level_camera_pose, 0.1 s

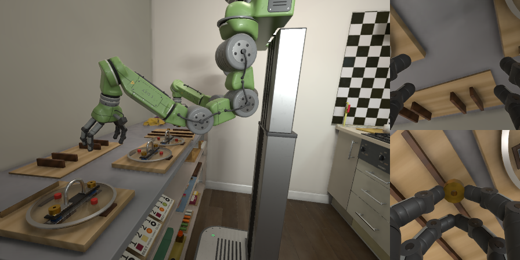R -117 243 1259, 0 100 1, -60 1 -80, 17, tips 19 -17 146, 18 16 146, -18 4 146, -18 -6 146. L -320 194 643, -28 94 20, -57 0 -82, 96, tips 18 56 146, 18 -56 146, -18 -55 147, -18 56 147. Base. Camera 344, 1 22 98, 100 -3 0
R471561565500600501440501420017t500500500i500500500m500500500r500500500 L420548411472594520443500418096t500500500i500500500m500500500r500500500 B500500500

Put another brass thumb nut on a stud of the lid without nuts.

R466557552500600500430500429002t500515493i500476489m500476486r500522487
